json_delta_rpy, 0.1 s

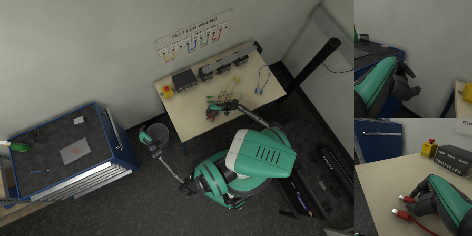R 448 -49 17, -16 50 -85, 85 50 14, 3, tips 17 33 125, 16 58 126, 6 44 74, -10 40 66, -22 39 60. L 530 400 200, 67 -38 -63, -67 -67 -31, 12, tips 15 -28 125, 15 -66 125, 6 -44 74, -10 -40 66, -22 -39 59. Base. Camera 35 339 1620, 31 -10 -95, -47 -88 -6

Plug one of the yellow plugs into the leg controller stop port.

{"right": {"grip": 0.00, "thumb": {"thumb_x": 0.9, "thumb_y": 5.6, "thumb_z": -2.2}, "index": {"index_x": 1.3, "index_y": -5.5, "index_z": -2.7}, "middle": {"middle_x": 0.1, "middle_y": 0.0, "middle_z": -2.1}, "ring": {"ring_x": 0.0, "ring_y": -0.2, "ring_z": -1.8}, "little": {"little_x": 0.3, "little_y": -0.3, "little_z": -1.4}}}
